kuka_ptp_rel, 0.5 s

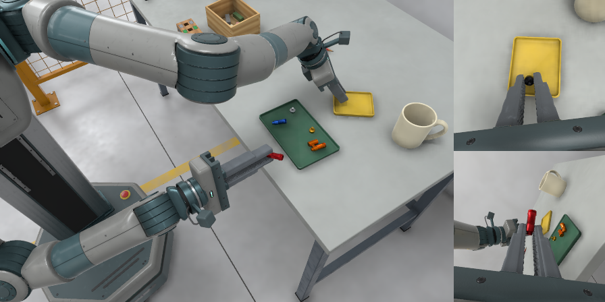R joints 43 -16 -57 75 -116 30 41, 557 448 151, 15 98 -9, 26 -12 -96, 12. L joints 94 16 112 92 -59 -52 107, 513 802 34, 34 42 -84, 78 -63 0, 15. Torso joints 706. Camera 845 144 771, -47 33 -82, 67 74 -8

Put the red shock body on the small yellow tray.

R: GRIP(0.2)
L: PTP_REL {A1 -0.50, A2 0.06, A3 0.38, A4 -0.33, A5 0.31, A6 0.28, A7 0.06}
L: GRIP(30.0)
